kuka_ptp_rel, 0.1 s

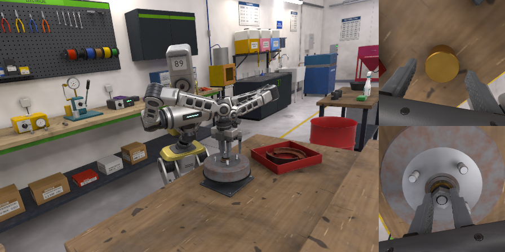R joints 127 8 -121 89 -50 71 132, 426 -2 142, 0 0 -100, 93 38 0, 25. L joints 111 47 -110 143 96 -76 51, 262 147 58, 0 -1 -100, -66 -76 0, 73. Torso joints 306. Base. Camera 1226 -518 567, -88 39 -28, 43 90 -10

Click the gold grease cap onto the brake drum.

R: GRIP(0.1)
